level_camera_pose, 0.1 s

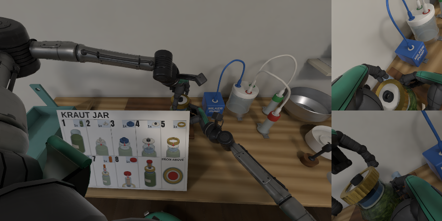R 49 465 423, -91 27 33, 34 -1 94, 79, tips 15 4 124, 21 98 125, 4 98 125, -12 97 122, -27 94 107. L 45 381 428, 0 100 0, -44 0 -90, 87, tips 15 5 124, 24 -97 125, 6 -98 125, -10 -40 66, -22 -40 59. Base. Head 30 42. Camera 574, -3 72 69, 100 4 0
R512616356409527533534499594079t500500500i500500500m500500500r500500500l500500500 L511595357500600500456500410087t500500500i500500500m500500500r500500500l500500500 B500500500 E500500

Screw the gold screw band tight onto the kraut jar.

R512616356409526533534499594064t501542492i500477501m500486500r500493501 L512595357500600500502500400088
